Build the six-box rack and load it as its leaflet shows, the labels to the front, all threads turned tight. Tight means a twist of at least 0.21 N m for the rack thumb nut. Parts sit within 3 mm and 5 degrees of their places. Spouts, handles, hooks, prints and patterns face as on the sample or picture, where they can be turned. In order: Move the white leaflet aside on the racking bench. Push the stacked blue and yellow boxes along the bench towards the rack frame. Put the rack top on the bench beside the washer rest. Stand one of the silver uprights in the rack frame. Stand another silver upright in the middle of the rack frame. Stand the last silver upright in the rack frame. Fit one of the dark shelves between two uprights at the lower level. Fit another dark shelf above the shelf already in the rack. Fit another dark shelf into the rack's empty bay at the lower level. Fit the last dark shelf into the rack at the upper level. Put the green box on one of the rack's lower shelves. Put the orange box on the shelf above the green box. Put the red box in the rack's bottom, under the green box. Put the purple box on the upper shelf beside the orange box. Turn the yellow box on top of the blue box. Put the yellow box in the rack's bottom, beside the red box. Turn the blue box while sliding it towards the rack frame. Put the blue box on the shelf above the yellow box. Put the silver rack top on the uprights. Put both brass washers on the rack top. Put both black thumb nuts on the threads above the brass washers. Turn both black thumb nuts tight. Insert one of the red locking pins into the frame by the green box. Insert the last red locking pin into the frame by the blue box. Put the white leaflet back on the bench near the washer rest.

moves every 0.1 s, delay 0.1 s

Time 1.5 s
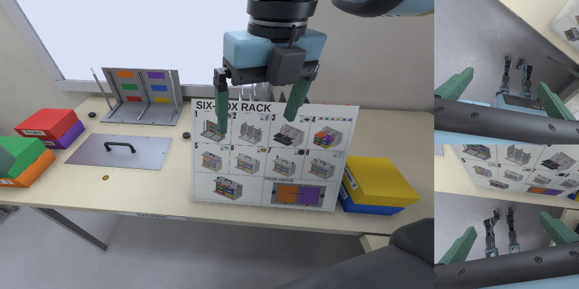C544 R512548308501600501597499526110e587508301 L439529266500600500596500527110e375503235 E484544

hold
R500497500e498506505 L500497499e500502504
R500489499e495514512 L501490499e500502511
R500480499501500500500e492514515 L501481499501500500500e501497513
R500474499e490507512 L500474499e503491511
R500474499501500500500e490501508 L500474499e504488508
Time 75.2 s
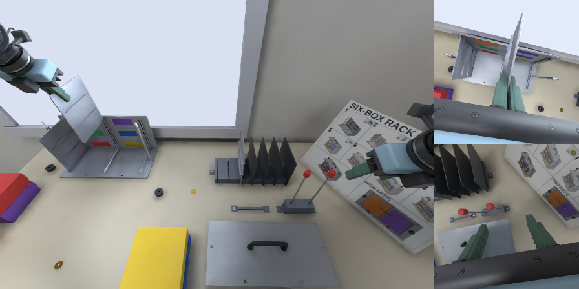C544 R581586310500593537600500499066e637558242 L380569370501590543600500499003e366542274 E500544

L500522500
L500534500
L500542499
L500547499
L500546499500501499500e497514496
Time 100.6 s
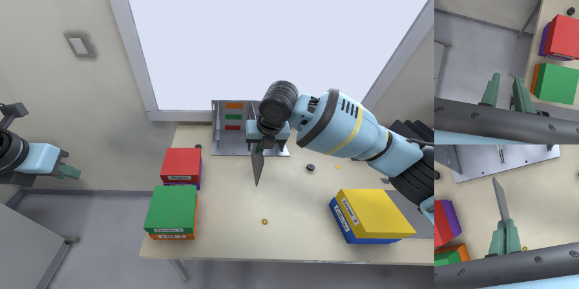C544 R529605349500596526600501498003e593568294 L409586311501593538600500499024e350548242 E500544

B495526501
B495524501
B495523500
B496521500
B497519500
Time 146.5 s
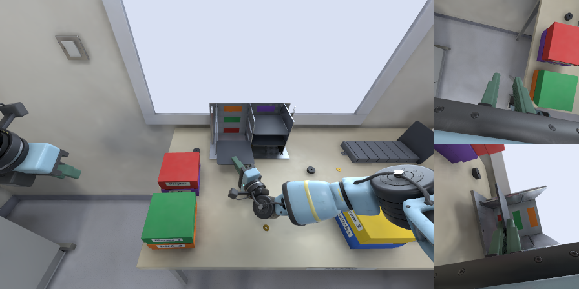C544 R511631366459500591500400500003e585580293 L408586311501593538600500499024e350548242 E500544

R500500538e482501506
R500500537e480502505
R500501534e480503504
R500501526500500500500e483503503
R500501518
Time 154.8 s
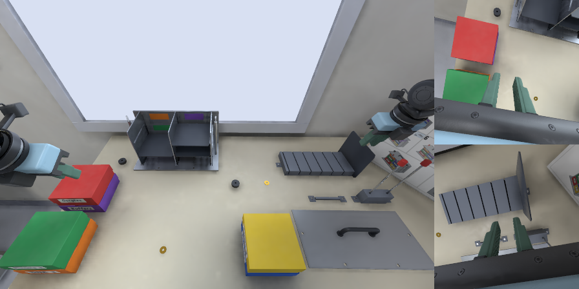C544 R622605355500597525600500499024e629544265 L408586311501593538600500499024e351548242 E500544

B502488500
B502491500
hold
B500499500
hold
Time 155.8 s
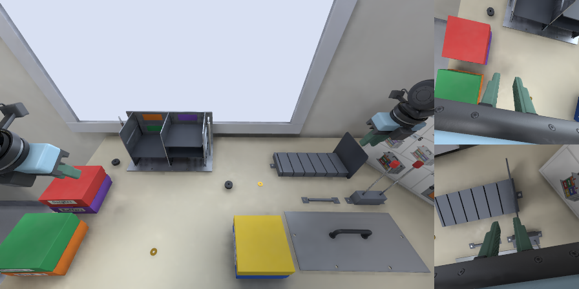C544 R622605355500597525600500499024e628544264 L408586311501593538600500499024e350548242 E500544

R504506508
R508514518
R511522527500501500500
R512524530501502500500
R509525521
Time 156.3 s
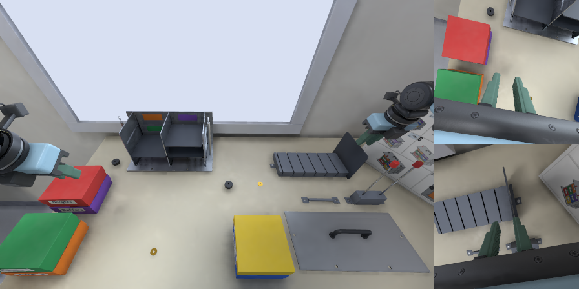C544 R626611363500597525600501498024e621549275 L408587311501593538600500499024e350548242 E500544

R505523511
R503522504
R501520502
R500512501
hold
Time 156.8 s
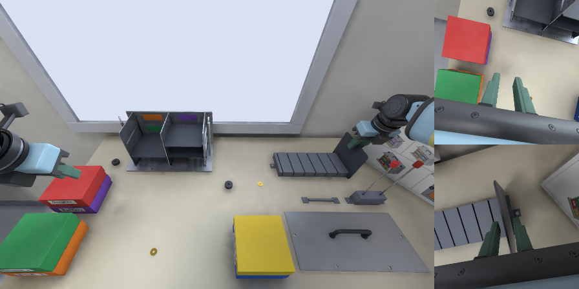C544 R628623368500597526600500497024e616554279 L409586311501593538600500499024e350548242 E500544

hold
R500500499500500500476
hold
hold
hold
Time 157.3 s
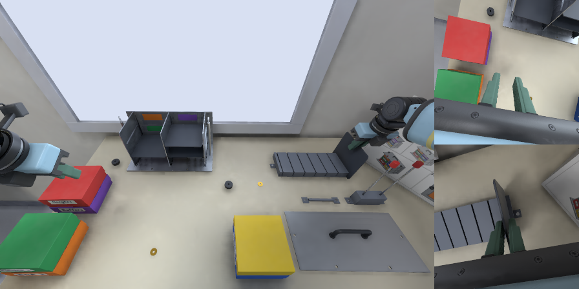C544 R628623368501597526600500497003e617554279 L409587311501593538600500499024e350548242 E500544

hold
hold
R500500500500500500500
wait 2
R500490500
R500480501
R499473501e502484498
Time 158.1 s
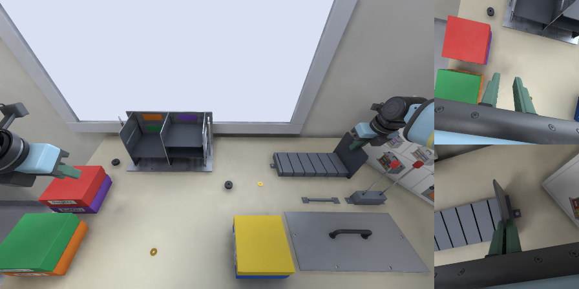C544 R628620368501597526600500498003e617553278 L408587311501593538600500499024e350548242 E500544

R496473499501500499500
R487476495504497496500
R477483490506493493500
R468485488509491491500
R461485486511489490500
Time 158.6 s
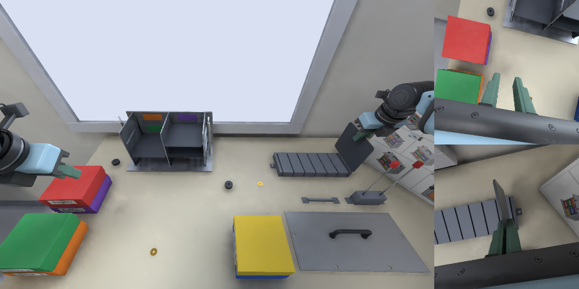C544 R621609366506594533600492504003e624545270 L408587311501593538600500499024e350548242 E500544

R456489484511488489500
R453495483512487488500
R451501483512487487500e505497492
R452503483513487487500
R451502483513486487500
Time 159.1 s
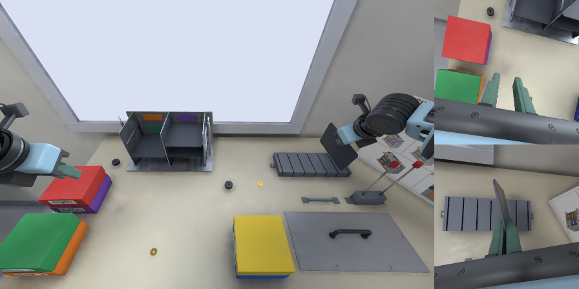C544 R596605357517581556592467521003e628544264 L408587311501593537600500499024e350548242 E500544

R451503483512487487500
R450502483512487487500
R451503483513487487500e486507520
R451503483513486487500e481509524
R450502483513486487500e476510528
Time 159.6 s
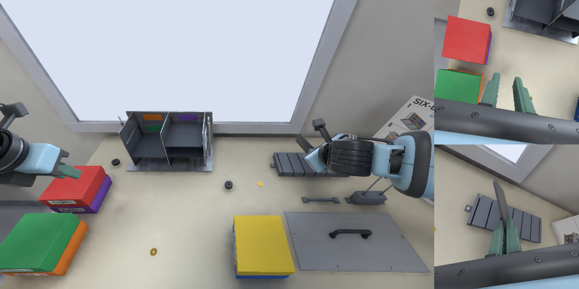C544 R569607348518561577573440531003e622548273 L408586311501593538600500499024e350548242 E500544

R450502483513487487500e472512530
R452501483512488488500e469514530
R458502485511489489500e470513526
R467502488508491491500e474511520
R479499493505494495500e483506512
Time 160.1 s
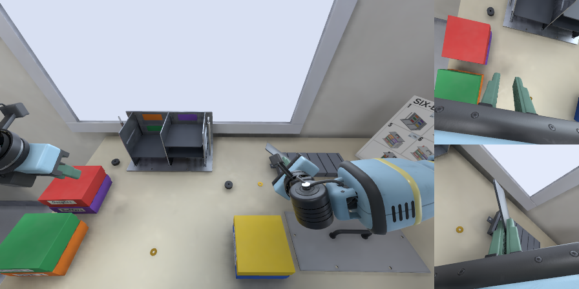C544 R544608339510539591550419529003e607554287 L409587311501593538600500499024e350548242 E500544

R492501497502498498500e493503505
hold
hold
hold
hold
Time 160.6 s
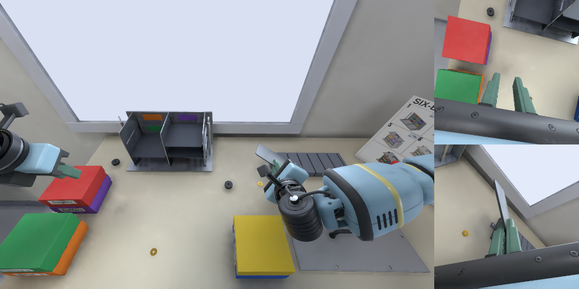C544 R541609338508537593547416529003e605555289 L408587311501593538600500499024e350548242 E500544

hold
R500499500501500500500 B499502500
B498506500
B496511500
B494516500
B493519500
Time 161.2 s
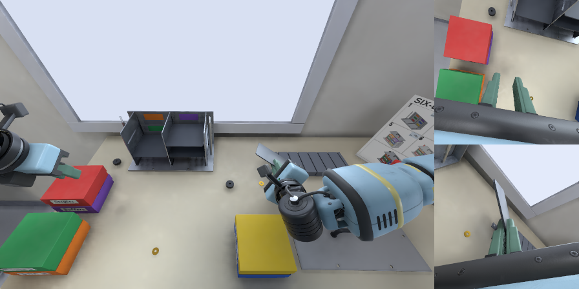C544 R540609338508536593547416528003e604555288 L408586311500593537600500499024e348548242 E500544

B492523500
B490526500
B489529500
B488532500
B488535499
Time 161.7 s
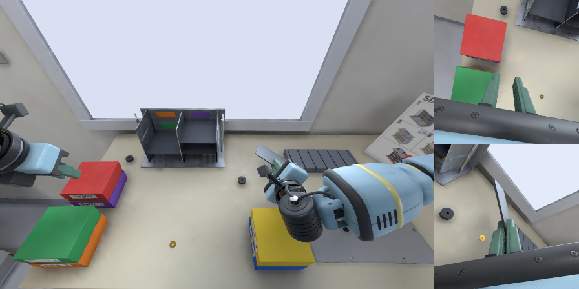C544 R540608338508536593547416528003e603555288 L408586311501593538600500499024e348548241 E500544

B487536499
B487537500
B486537500
B486538500
B486538500
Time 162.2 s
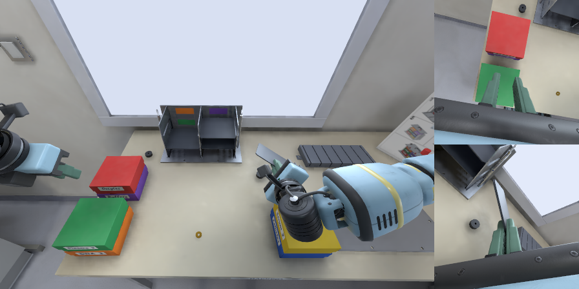C544 R541608338508536593547416528003e603555288 L408587311501593538600500499024e348548241 E500544

B487536500
B487535500
R501500500 B488533500
B489530500
B490528500
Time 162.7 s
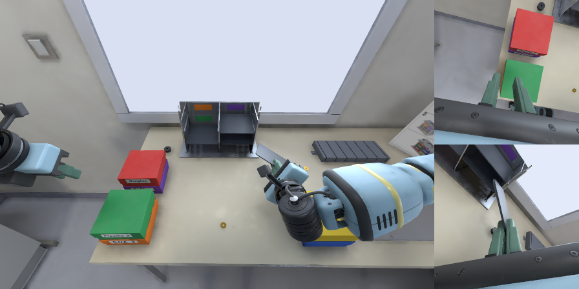C543 R541608338509536593547416528003e604555288 L409587311501593538600500499024e349548242 E500544

B491525499
B492521499
B494517500
B496512500
B497508500
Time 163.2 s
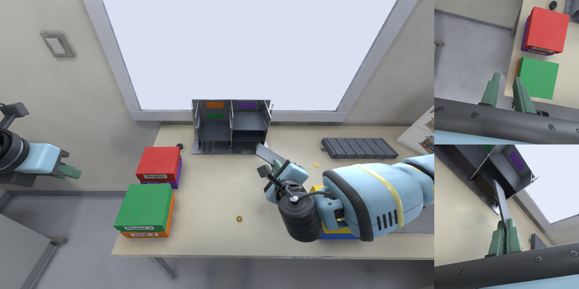C543 R541608338509536593547416528003e605555289 L409587311501593538600500499024e350548242 E500544

hold
hold
hold
hold
hold
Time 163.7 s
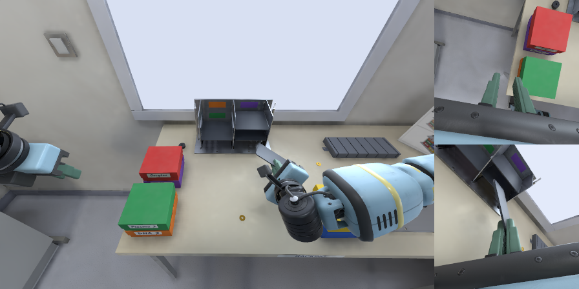C544 R541609338508536593547416528003e605555289 L408586311501593538600500499024e350548242 E500544

hold
hold
hold
R491501504503498498500
R480503508505495495500
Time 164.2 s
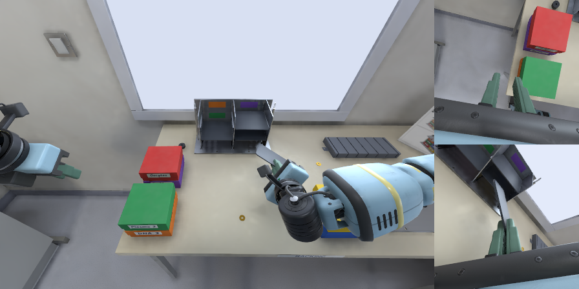C544 R539609339508535593546415528003e604556290 L408586311501593538600500499024e350548242 E500544

R469505513508492492500
R462505516510490490500e465506519
R457506517511489489500e460505519
R455505518511488488500e465512513
R455506518511488488500e469518508
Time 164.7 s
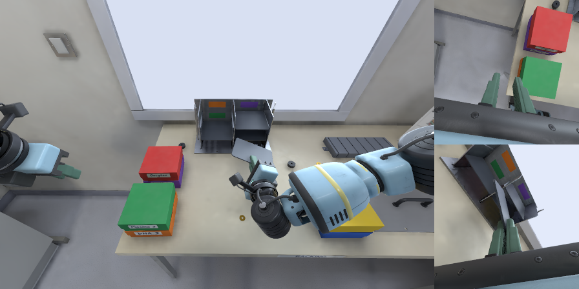C544 R519612347495517598524405518003e586561298 L409586311501593538600500499024e350548242 E500544

R456508517511488489500e468515508
R457506516511489489500e468512506
R459506515510490489500e474515502
R468504512508492492500e481512501
R479505508505494494500
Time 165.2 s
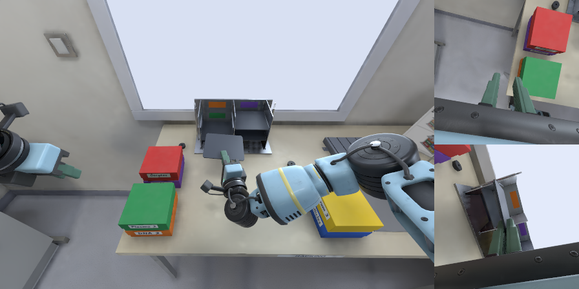C544 R497615356478502598503400503003e571569301 L409587311501593538600500499024e350548242 E500544

R489502504503496497500
hold
R500500500
hold
R500500502
R500500509500501500500
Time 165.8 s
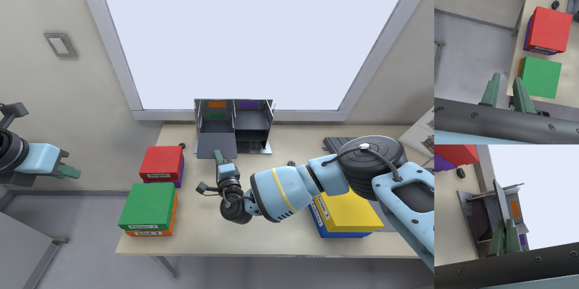C544 R494616357475500597500400500003e569569301 L409586311501593538600500499024e350548242 E500544

R500500516
R500500520501501500500
R500500520
R500500520e494497501
R500499521
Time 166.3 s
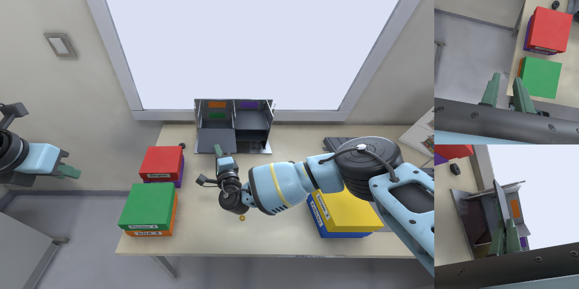C544 R494616366476500597500400500003e567569301 L408586311501593538600500499024e350548242 E500544

R500499527
R500501533
R500501537e487502501
R500501538e484502501
R500500537e482504499
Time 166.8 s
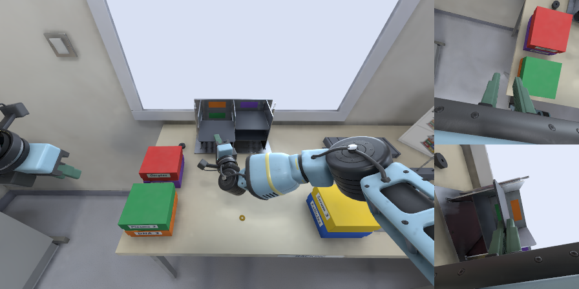C544 R494616383476500597500400500003e561570302 L408586311501593537600500499024e350548242 E500544

R500500534e482506498
R500499527e484506498
R500502519
R500500514
R500500511
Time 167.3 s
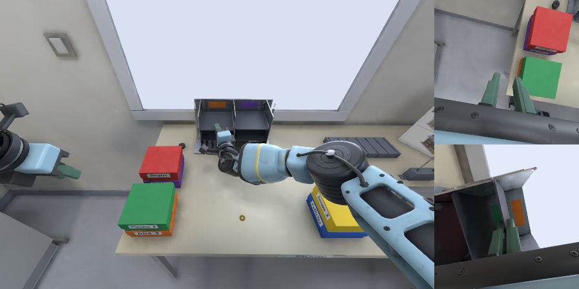C544 R495617398476500597500400500003e553573301 L409586311501593538600500499024e350548242 E500544

R500499507
hold
hold
hold
R500501498
R501502495
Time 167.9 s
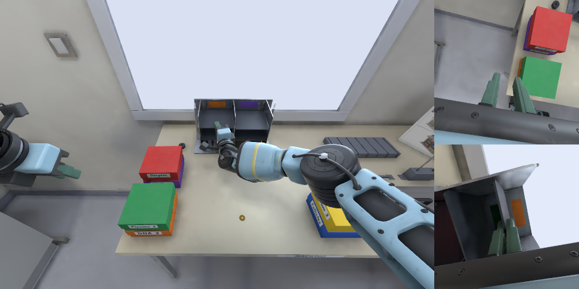C544 R495617400476500597500400500003e552574300 L408586311501593538600500499024e350548242 E500544

R501502495
R501501498500501500517
hold
hold
hold
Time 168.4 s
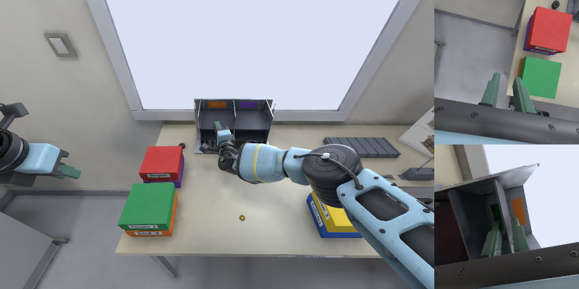C544 R495617399477500597499400500020e553574300 L408586311501593538600500499024e350548242 E500544

R500500498 L500498499500500500531
R500499491 L502491496501501499500
R499498483499499501535 L505482492501501497500
R497499469497500504500 L508471486502502495500
R496500458493502507500 L511463482502503494500
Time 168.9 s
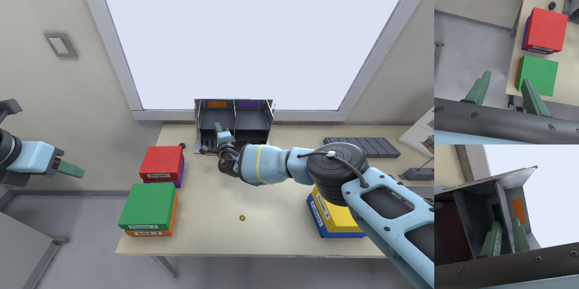C544 R495617393476501597501400501026e558572301 L410581309504592538600497498055e349547239 E500544

R491499458488504512500 L512458480502503494500
R487498465483505518500 L511457480502503494500
R484499468481506520500e506496500 L511458481503504493500
R484498468480506520500e504497500 L513459481503504492500
R483497467480506521500e504500500 L517465482504505489500
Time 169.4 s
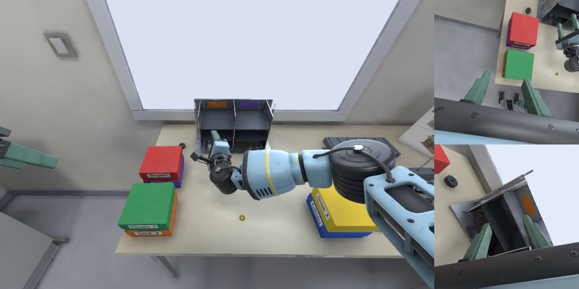C544 R488617373481521596530408526055e565570301 L416559298518589543598485491055e349543236 E500544

R484498467481506521500e504504499 L520477485505507486500
R483498467481505520500e502505498 L516504497505506487500
R482496467481505520500e502506498 L510529509504505490500
R482498467480506520500e501509497 L506543515503504493500
R482498467480506521500e500511497 L503545517502503495500
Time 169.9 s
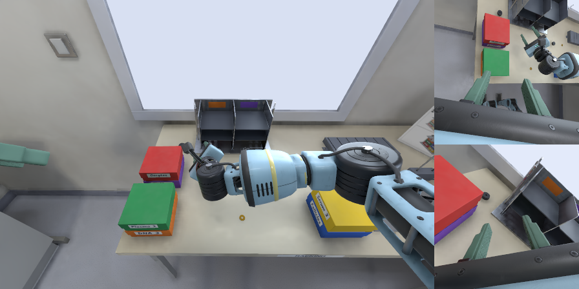C543 R479615355477547585565442549055e566574300 L424559296540579546592466479055e347546224 E500544

R482495467481506521500e500511496 L502544517502503495500
R482497466481506520500e499514495 L503546516502502495500
R481495466481505520500e499515495 L503546516502502496500
R481496466480505520500e499517494 L503546516502502496500
R481496467480506520500e498519492 L502545517502502496500
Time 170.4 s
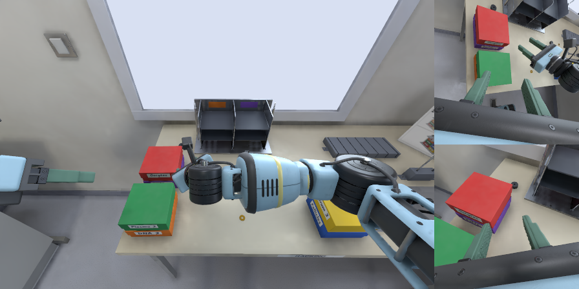C543 R469613336463564568584491554055e566581298 L426583305549574547587459474055e347548223 E500544

R481494467481506520500e497519491 L502544516502502496500
R481494466481506520500e498521490 L503543515502503495500
R483495468482505519500e497522489 L503540514502502496500
R486495475486504515500e498518490 L502531511502501497500
R490496482490503511500e498513492 L501522507501501498500
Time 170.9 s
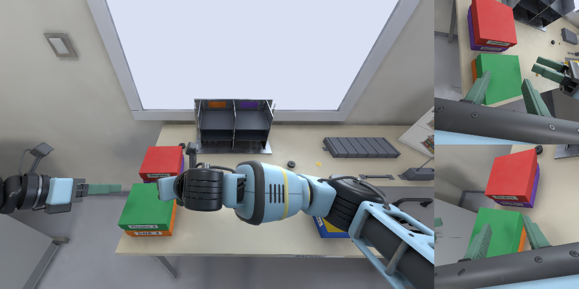C544 R459610319445568549583539539055e564592292 L427605313557567547582453469055e348552231 E500544

R494498490495502506500 L500511504
hold
L500500500500500500500
R500500501500499500500
hold
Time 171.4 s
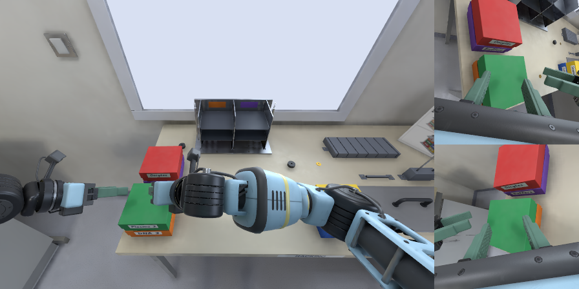C544 R457609315441566546581548534055e563594291 L428609315558566547581452468055e348553232 E500544

R500500500500500500500
B499500500
R500500500 B491500499
B479501499
B472501499
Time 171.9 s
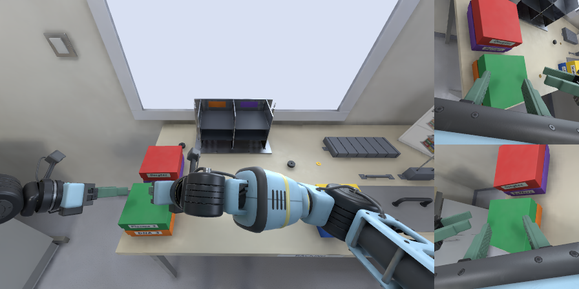C544 R457610315441567545581548534055e563594288 L427610314558567547581452468055e348552229 E500544

B477501499
hold
hold
hold
hold
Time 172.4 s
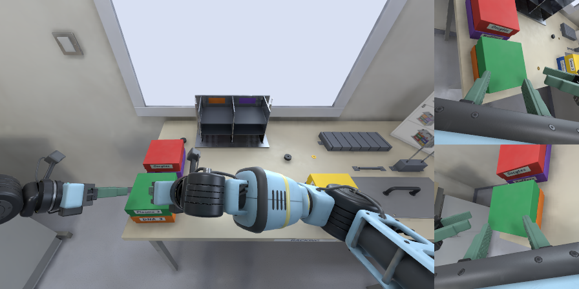C544 R457609315441566546581548535055e563594291 L427609315558566547582452468055e348553232 E500544

hold
hold
hold
hold
hold
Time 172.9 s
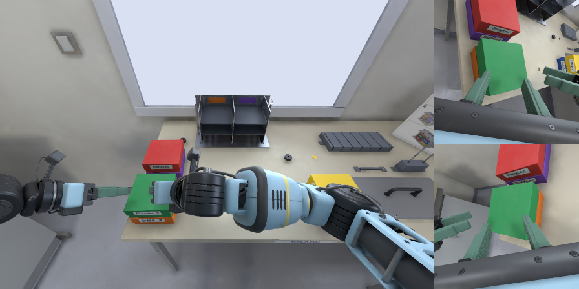C544 R457609316441566546581548535055e563594291 L427609315558566547582452468055e348553232 E500544

hold
R499512500 L502511500
R499524501 L504524501
R498533502 L506532501
R496533502 L507532500
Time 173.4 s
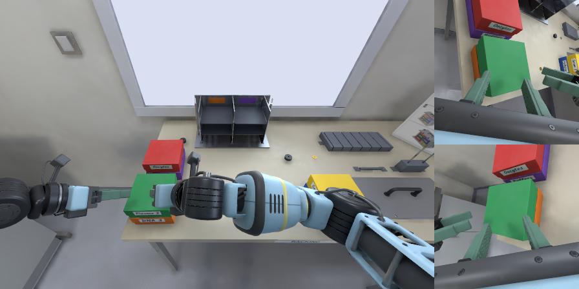C544 R456616316441566546581548535055e564598288 L429616315558566547582452468055e349555236 E500544

R493524500 L508523500
R491512499e494502499 L509512500
R490504499e492499501 L510504500
R490501500 L510501500
L511501500
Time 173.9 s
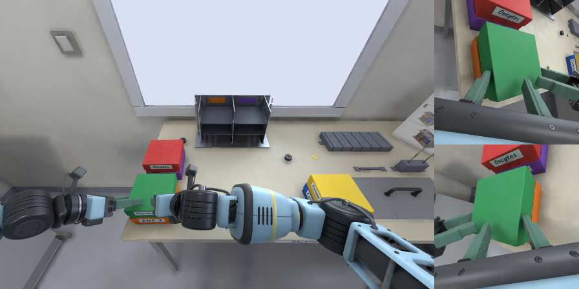C543 R453625316442567546581547534056e561601287 L432624316556567549583453469056e350559240 E500544

R492500499500498502500 L510500499500502498500
R492500499
L509500499
R493499499 L509498499
R494491499 L510491499
